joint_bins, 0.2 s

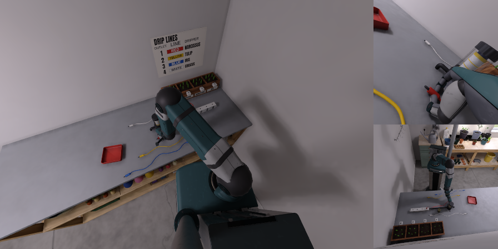R joints -38 63 113 -33 12, 449 326 859, -5 12 -99, 88 47 1, 1, tips 18 34 106, 19 57 108, 7 44 64. Torso joints 806. Base. Camera 8 166 1742, 52 -6 -85, -10 -99 0

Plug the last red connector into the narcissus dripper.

130 131 132 114 167 0 128 128 128 128 128 128 128 129 127 128 128 128 128
